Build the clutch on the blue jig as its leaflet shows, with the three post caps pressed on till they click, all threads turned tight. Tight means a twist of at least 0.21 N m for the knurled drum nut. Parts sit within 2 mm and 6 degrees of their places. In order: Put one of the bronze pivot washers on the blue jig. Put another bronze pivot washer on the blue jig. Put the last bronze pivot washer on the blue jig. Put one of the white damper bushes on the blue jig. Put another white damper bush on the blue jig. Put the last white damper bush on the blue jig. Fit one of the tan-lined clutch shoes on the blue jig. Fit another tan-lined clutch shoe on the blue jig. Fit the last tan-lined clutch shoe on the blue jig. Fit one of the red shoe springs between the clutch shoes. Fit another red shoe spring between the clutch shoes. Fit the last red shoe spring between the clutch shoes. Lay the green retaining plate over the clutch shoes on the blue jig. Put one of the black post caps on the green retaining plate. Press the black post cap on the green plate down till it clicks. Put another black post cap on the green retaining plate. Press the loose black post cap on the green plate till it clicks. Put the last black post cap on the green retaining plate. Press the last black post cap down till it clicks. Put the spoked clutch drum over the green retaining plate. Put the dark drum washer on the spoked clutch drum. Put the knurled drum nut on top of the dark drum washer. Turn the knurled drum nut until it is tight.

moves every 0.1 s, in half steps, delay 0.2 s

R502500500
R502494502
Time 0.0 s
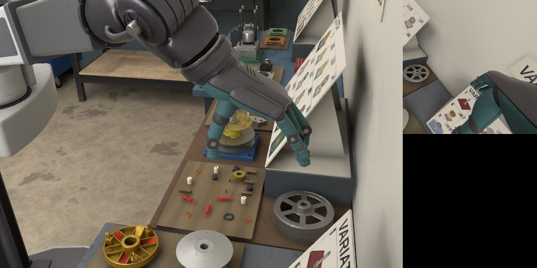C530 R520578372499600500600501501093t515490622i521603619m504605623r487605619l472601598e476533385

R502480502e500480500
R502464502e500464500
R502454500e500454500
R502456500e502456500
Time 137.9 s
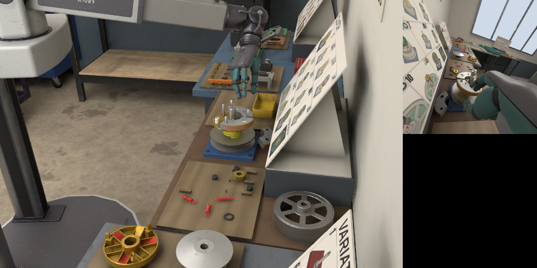C530 R536633542518593467437485424040t516543620i521599621m504597623r492527581l484528572e518586579

Rt500471497m501473472r500503501l499504499
Rm500489484r500501500
Rm501496493r499502498
Rl500501500
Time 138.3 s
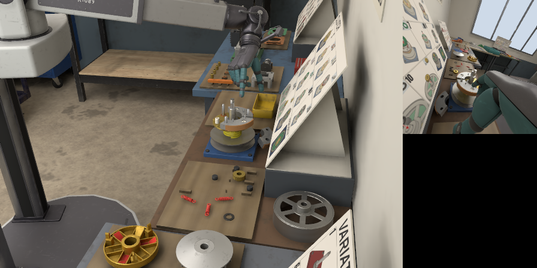C530 R536633542517593467437485424060t514498624i516603619m505543598r492529579l483529570e518586579

R504506501t500503500i499497501
R509514505498502496500t500507500i499494502r500500499
R511520507493502495500t500510500i499491503
R513522506491502493500t500511500i500490503
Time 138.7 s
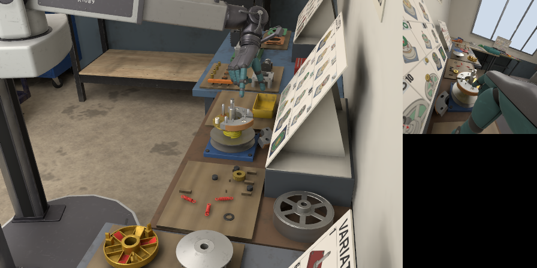C530 R536633542517593467437485424064t515490622i516603619m506536587r491531579l482532570e518586579

R512524502491504493500t500511500i500490502
R512524497491504491500t500511500i500489502
R509526493491504491500t500510500i500489501
R507526491491504491500t500508500i500490501
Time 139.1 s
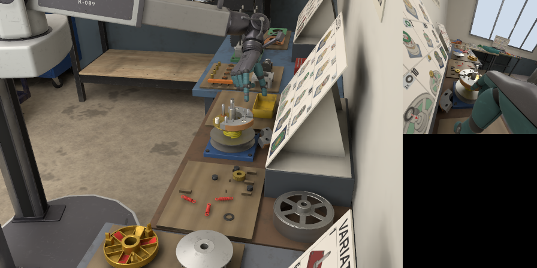C530 R538637543521590462435484426049t515501622i515593621m506536587r491531579l482532570e520592582

R509524489489504489500t500506500
R509522489489504489500t500505500i500495500
R506522487491504491500t500505500i500499500
R506522485491504493500t500505500
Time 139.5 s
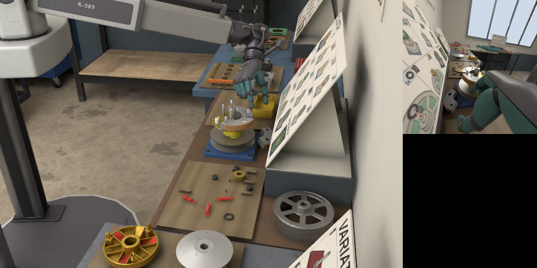C530 R541643541526584453431483430030t515513622i515580623m506536587r491531579l482532570e521600583

R506524483489504493500t500500499i500499500
R506524483491502493500t500501500i500499500
R506520483493502493500t500501500
R504520483495502495500
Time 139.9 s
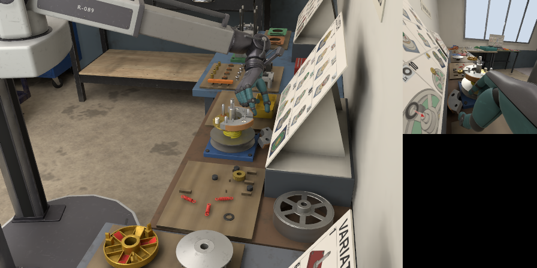C530 R542648538530578446428481434024t515519622i515578623m506536587r491531579l482532570e522607582

R504518485498502498500
R503512490
hold
R502502498
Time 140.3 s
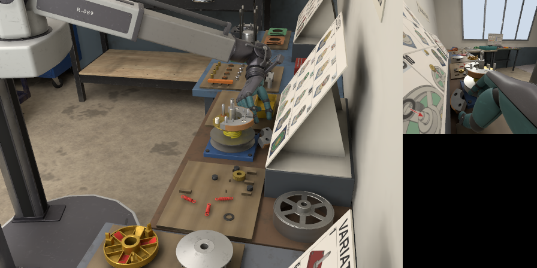C530 R543652535532575442426482435023t515519622i515577623m506536587r491531579l482532570e523613580

R502500498
Rt500503499i500502500m500500499
Rt501510498i501494500m500499497r500499497l501500498
Rt500499500i500502500m500500499r500500499l500500501
Rt500497501i499500500m500500501
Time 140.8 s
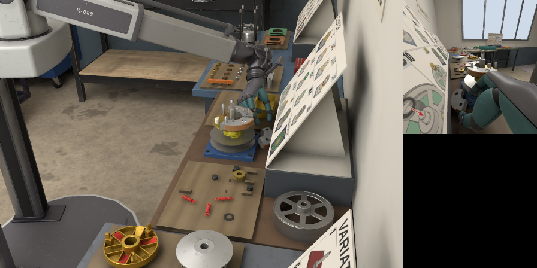C530 R544653534532575442426482435022t515520622i515577623m506536587r491531579l482532570e523613580

Rt499496501i499499500
Rt500498500i500498500
Ri500499500
hold
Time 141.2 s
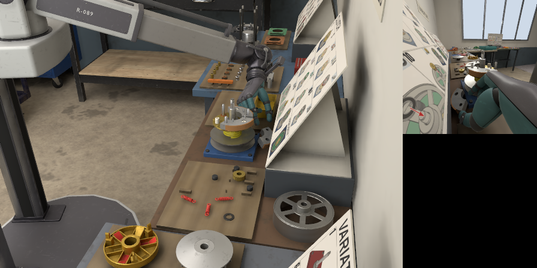C530 R544653534532575442426482435021t515520622i515577623m506536587r491531578l482532570e523613580

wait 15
R502502498
R501506494
R501508492
R501510492
R501510492
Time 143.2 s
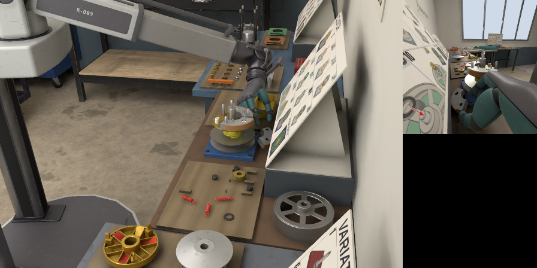C530 R544654534532575442426482435021t515520622i515576623m506536587r491531578l482532570e523614580

R503508492
R503508494
R501510494
R501510492
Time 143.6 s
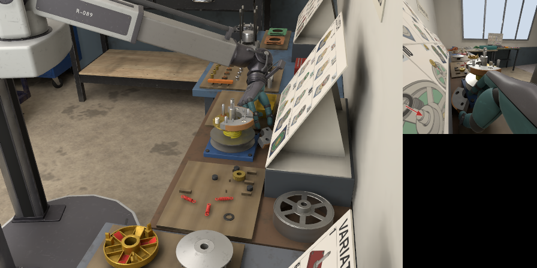C530 R544656532532575442426482435021t515520622i515576623m506536587r491531578l482532570e524615578

R501508492
R501508494
R503508494
R503506494
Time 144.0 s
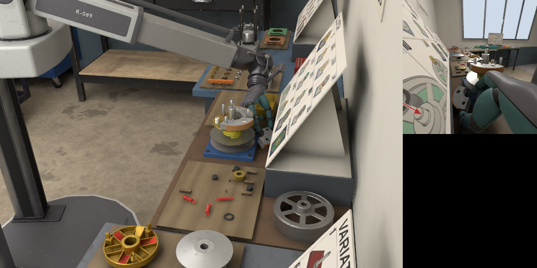C530 R544658531532575442426482435021t515520622i515576623m506536587r491531578l482532570e524617577

hold
hold
hold
hold
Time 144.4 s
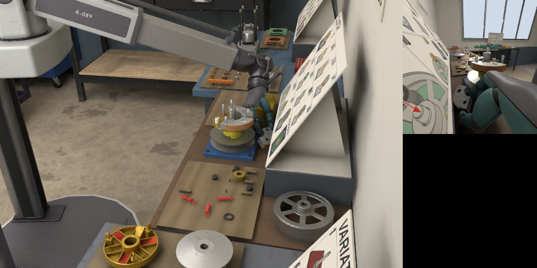C530 R544659530532575442426482435021t515520622i515576623m506536587r491531578l482532570e524618576

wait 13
Rt500501500i500492499
Rt500504500i500488499
hold
Rt500504500i500497500
Rt501507498i501496499m500500499l501500500
Rt501516496i502487497m500498496r500499496l501500497
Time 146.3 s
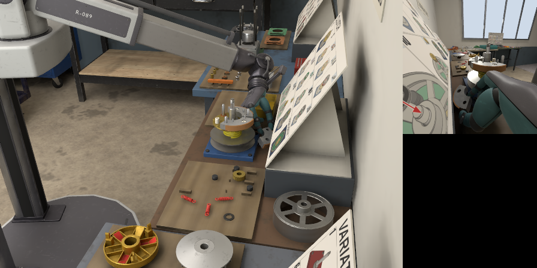C530 R544659530532575442426482435016t515521622i515568623m506536587r491531578l482532570e524618576

Rt502522493i504478494l502499496
Rm500498496r500499496
Rt502521494i503478494m500498496r500499496l502500496
Ri502477494m500498496r500499496l502500496
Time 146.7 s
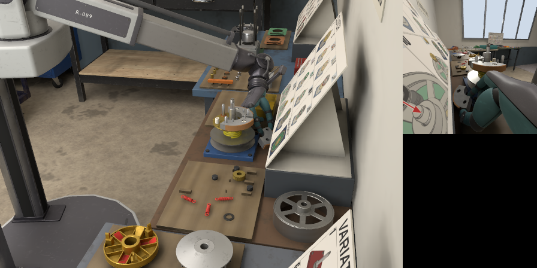C530 R544659530532575442426482435012t515523621i515567623m506535584r491531576l482532568e524618576

Rm500499496r500499496
Rm500499496r500499496l501499496
Rm500499496r500499496l500499496
Rm500499496r500499496
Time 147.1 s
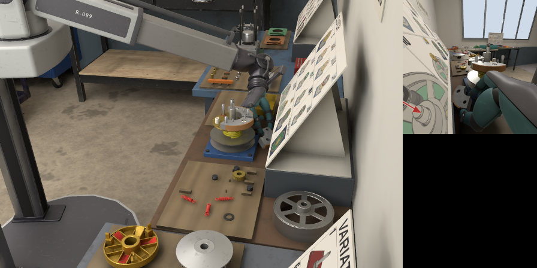C530 R544659530532575442426482435011t515524622i515567623m507533579r492530572l484531563e524618576

R500494500m500499496r500499496l500500498
R500488502m500499496r500500496l500501498
R500484504
R501482506m500500497r500500497
R499474510500496500500r500500497
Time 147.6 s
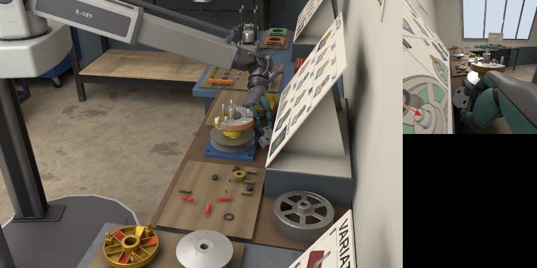C530 R544658530532575442426482435011t515524622i515567623m507532574r492528567l483530558e524617576

R498464516502494502500
R499462522506490503500m500501498l501500500
R499464522510484503500
R497466523510482503500
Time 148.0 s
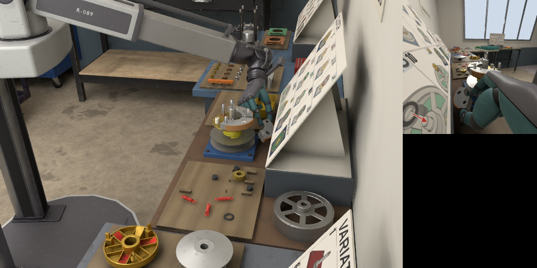C530 R544653532533575443427482434011t515524622i515567623m507532572r492528565l483531557e523612579

R495466525510482503500
R495470525508484503500
R497476521506488503500
R498482514504492501500
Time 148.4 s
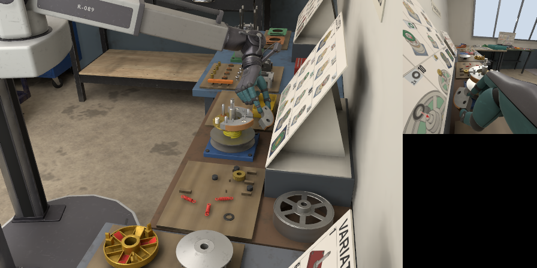C530 R544645538537580453436485425011t515524622i515567623m507532570r492528565l483531556e517602581

R499490508
R500496502502500500500
hold
R500500498
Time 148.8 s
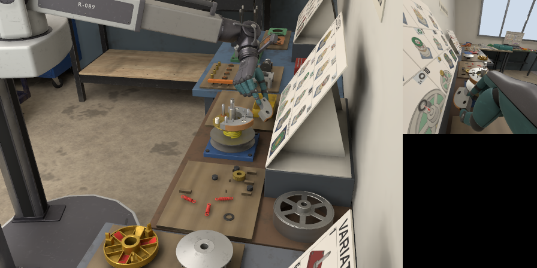C530 R543641543539583460442488419011t515524622i515567623m507533570r492528565l483531556e513597583

hold
hold
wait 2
R492498503505490507500
R485496508510478517500
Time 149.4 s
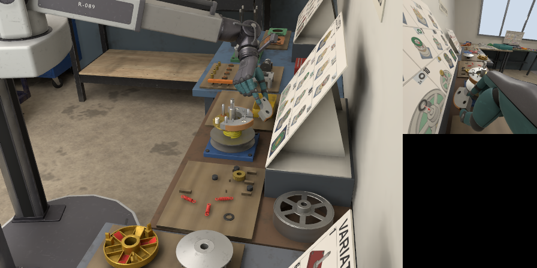C530 R543641543539583460442488419011t515524622i515567623m507533570r492528565l483531556e514596583

R479494513513468525500
R480494515516460530500
R481494512514456534500
R483496512513454537500
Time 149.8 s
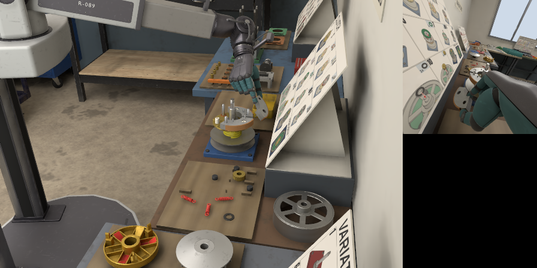C530 R539640546532591474460488409011t515524622i515567623m507533570r492528565l483531556e509593582

R485498512509456539500
R485498512505456540500
R488498514503456538500
R488498514499456538500
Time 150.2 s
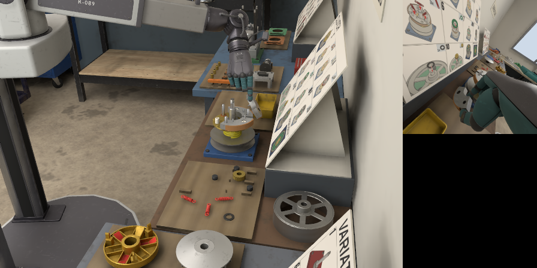C530 R535640549510599490496490401011t515524622i515567623m507533570r492528565l483531556e503587579

R488498514495454539500
R488500516491454539500
R488500516487456538500
R488502516484456536500
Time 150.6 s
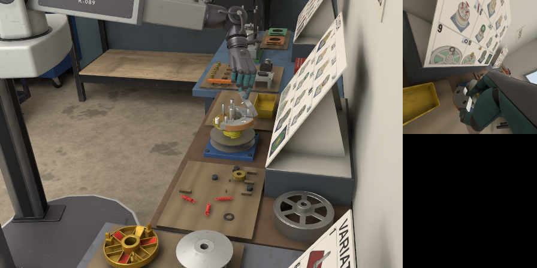C530 R531640552484598487532493406011t515524622i515567623m507533570r492528565l483531556e502585580

R488502518482456534500
R486502518480456533500
R484504518475456529500
R482504520473456528500
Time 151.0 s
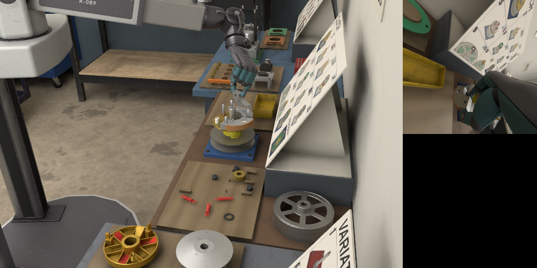C530 R527639556466588467563495423011t515524622i515567623m507533570r492528565l483531556e501588586

R480504521471456526500
R480506519468456522500
R478506521466456520500
R474508521466456516500
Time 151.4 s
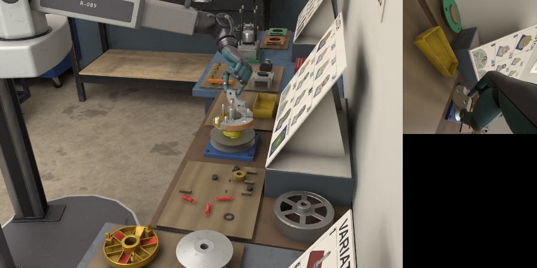C530 R523640559466570437586497450011t515524622i515567623m507533570r492528565l483531556e494593594

R472508522465458512500
R472510520467462510500
R478514515473468507500
R485514510480478504500
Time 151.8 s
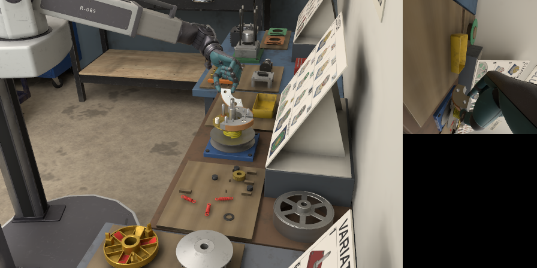C530 R518640563484546413598499481011t515524622i515567623m507533570r492528565l483531556e479602601

R493512505490490501500
R498510500
R502506498
hold
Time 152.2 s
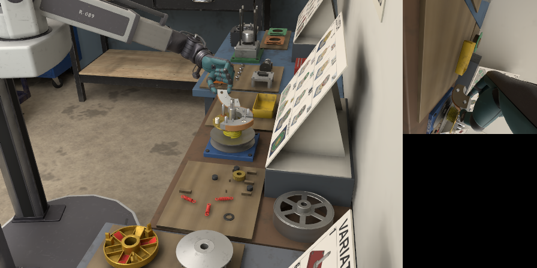C530 R515643565495535406600500495011t515523622i515567623m507533570r492528565l483531556e470609603

hold
R500500498500498500500
hold
R502500498
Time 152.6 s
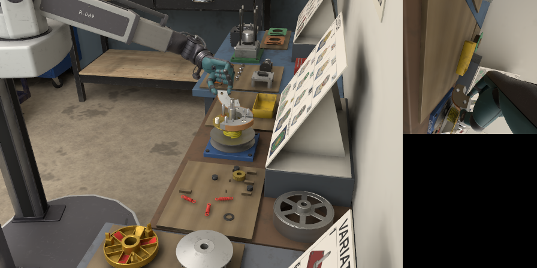C530 R515643565495535406600500495011t515523622i515567623m507533570r492528565l483531556e470610603

hold
hold
hold
R501506494
R501514490
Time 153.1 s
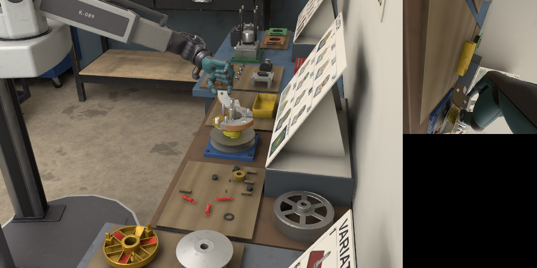C530 R515643565496535406600500496011t515523622i515567623m507533570r492528565l483531556e470610603

R501522488
R500526486
R501524488
R501520494
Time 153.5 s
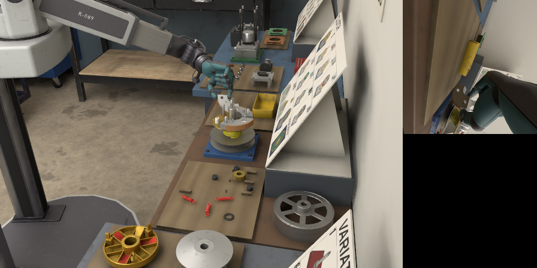C530 R515647563496535406600500496011t515523622i515567623m507533570r492528565l483531556e470613602

R502514504504500500500
R501508510506500499500
R502508514508500501500
R502510514510500501500
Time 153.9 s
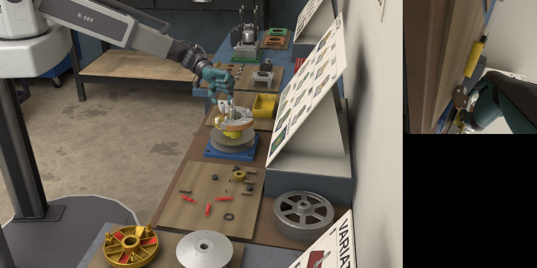C530 R515651563496536407600500496011t515523622i515567623m507533570r492528565l483531556e470616601

R501510512510500499500
R501510512508500499500
R503512510508500501500
R503514510510500501500
